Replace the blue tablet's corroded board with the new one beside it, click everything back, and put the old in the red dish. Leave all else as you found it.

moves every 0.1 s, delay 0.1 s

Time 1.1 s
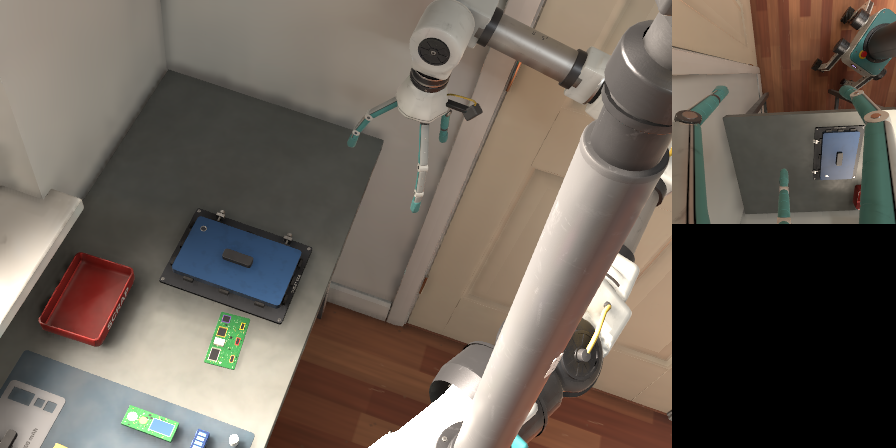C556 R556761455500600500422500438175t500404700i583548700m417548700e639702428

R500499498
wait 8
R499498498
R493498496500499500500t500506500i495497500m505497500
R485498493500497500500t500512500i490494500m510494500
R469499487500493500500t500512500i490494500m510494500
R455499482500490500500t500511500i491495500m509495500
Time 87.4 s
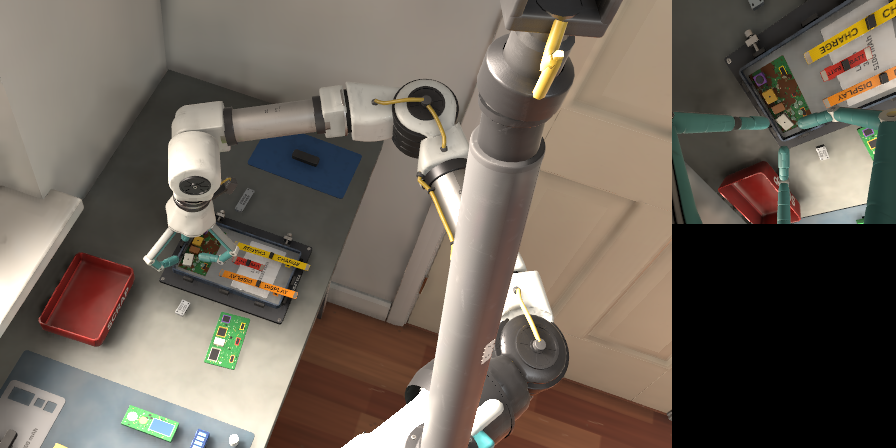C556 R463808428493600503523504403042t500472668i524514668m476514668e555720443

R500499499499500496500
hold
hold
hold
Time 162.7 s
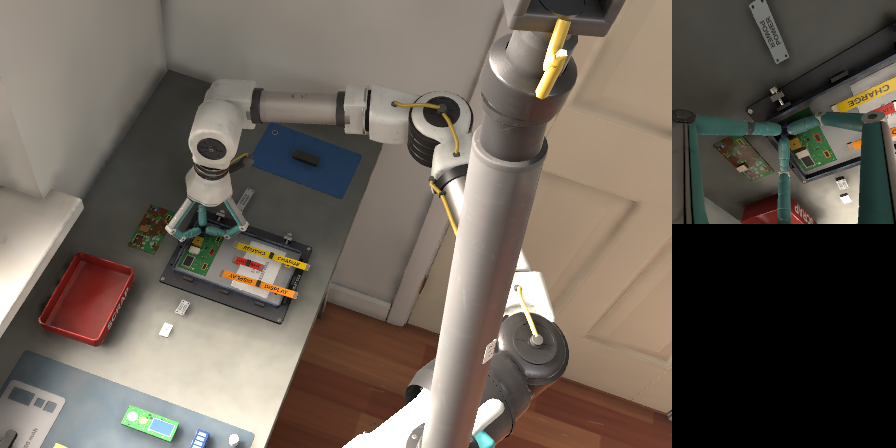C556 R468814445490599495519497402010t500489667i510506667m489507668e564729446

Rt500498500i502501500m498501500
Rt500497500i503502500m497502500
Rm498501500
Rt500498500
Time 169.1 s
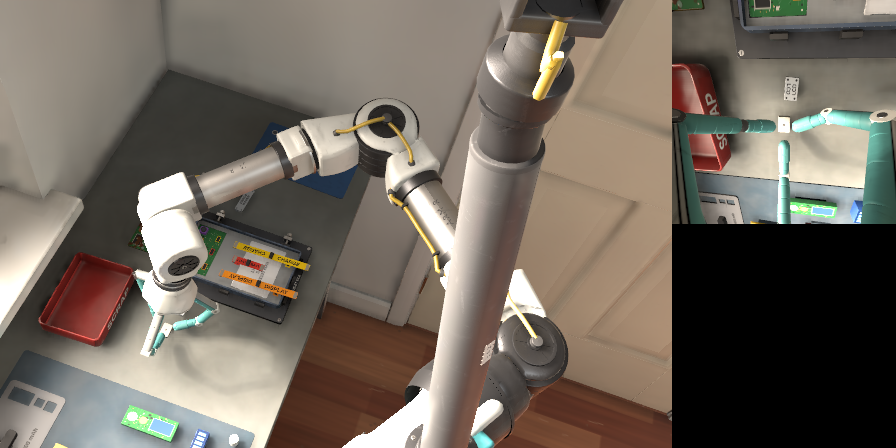C556 R457815393489599498566506425024t500482667i516509667m484509667e541727438

R500506499
hold
R500501498
hold
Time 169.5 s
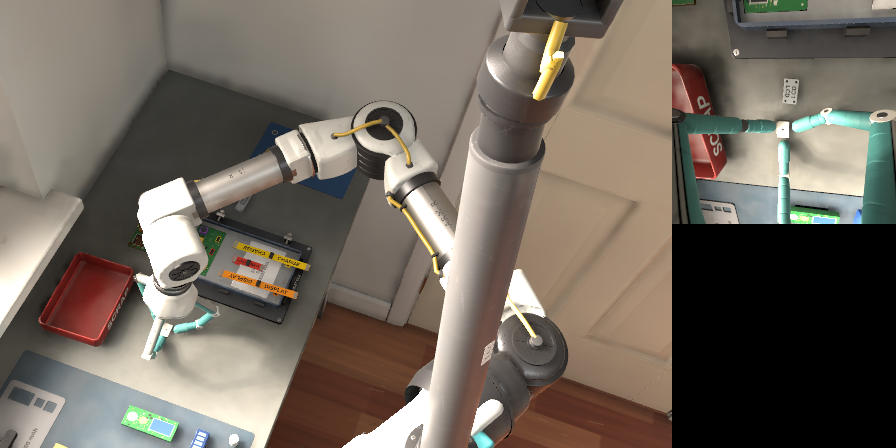C556 R457818393488599499566507425024t500482667i516509667m484509667e541728438

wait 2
Rt500503500i498499500m502498500
Rt500505500i496498500m504497500
Rt500505500
Rt500505500i496498500m504498500
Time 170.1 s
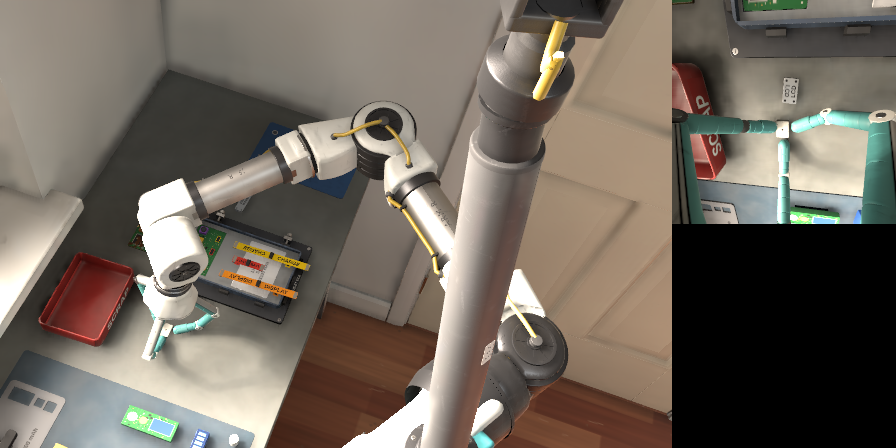C556 R457818393488599499566507425017t500485667i514508667m487507667e541728438

Rt500501500i496498500m504498500
Rt500502499i497498499m503499499
Rt500503498i495497497m505498497
R500499499t500505497m504498497
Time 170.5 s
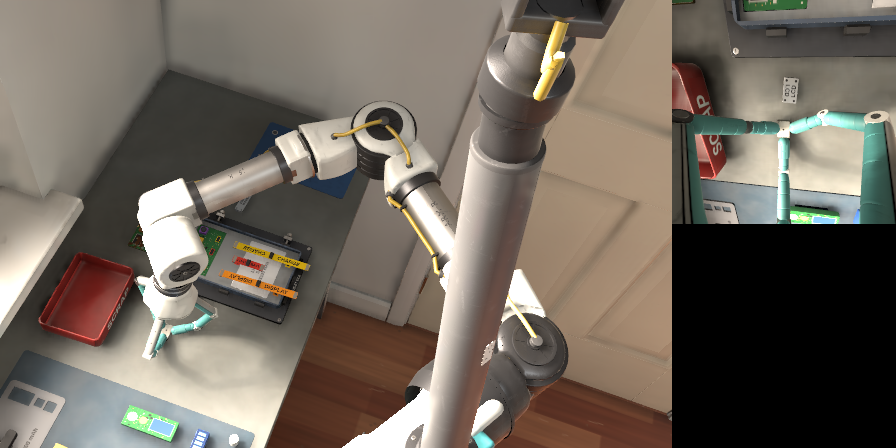C556 R457817393488599499566507425014t500487668i512508668m489506668e541728438

R500498499t500506497i494496496m506496497
R500495499t500507497i493495496m507496496
R500492499t500507496i492494495m507496496
R500491499t500507496i492492495
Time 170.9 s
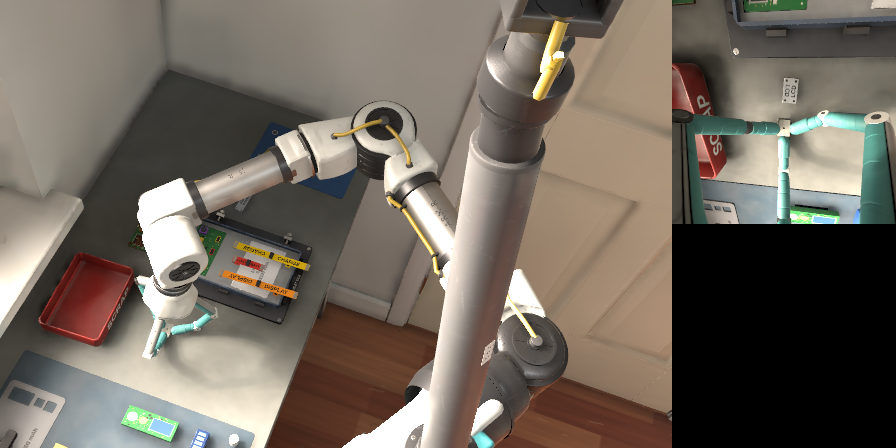C556 R457817393488599499566507425011t500488667i511509667m492505666e541728438

R500491499t500508496i493490495m504498498
Rt500507497i498490498m501500500
R500496499t500505498i502492500m497501502
Rt500506497
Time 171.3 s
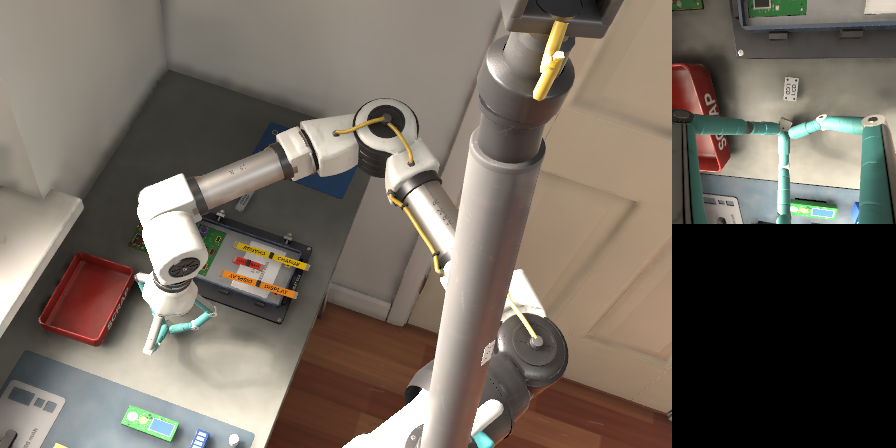C556 R457814393488599499566507425005t500488667i506510666m498502663e541726438

hold
hold
R501496504500499500500
R502492511500498500500t500505497i496493496
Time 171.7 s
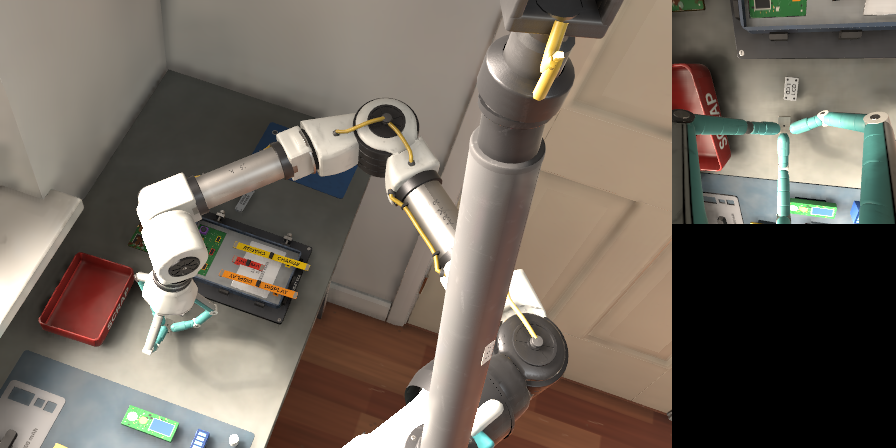C556 R457814393488599499566507425009t500488667i512509669m494503665e541726438

R505488524500495500500e516495507
R507487536500492500500
R509490546500489500500
R510495552500488500500
